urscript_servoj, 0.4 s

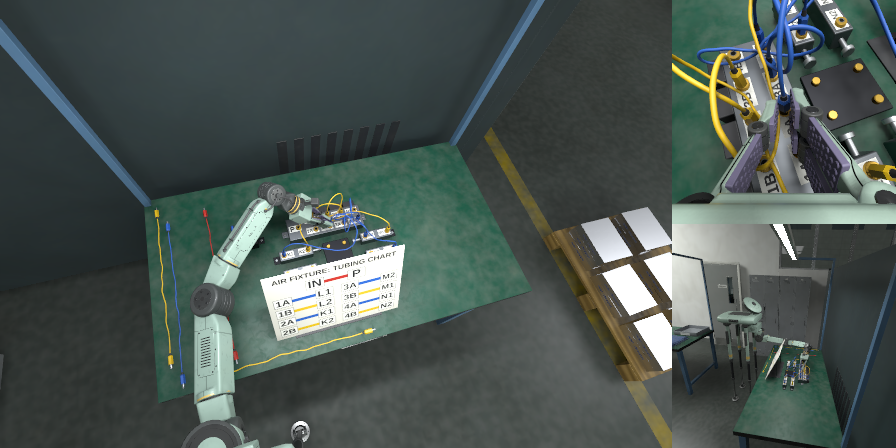R joints -1 84 67 52 -110 -81 -118, 794 -425 76, -23 -68 -70, -94 34 -2, 12. Torso joints 597. Base. Camera 294 -225 1189, 39 -19 -90, -28 -96 8
servoj([-0.0218, 1.4615, 1.1608, 0.9043, -1.9202, -1.4124, -2.0649])
rq_move(230)
set_torso([0.597])
set_base([0.000, 0.000, 0.0000])

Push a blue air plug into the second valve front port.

servoj([-0.0191, 1.4459, 1.1713, 0.9030, -1.9046, -1.4063, -2.0595])
rq_move(255)
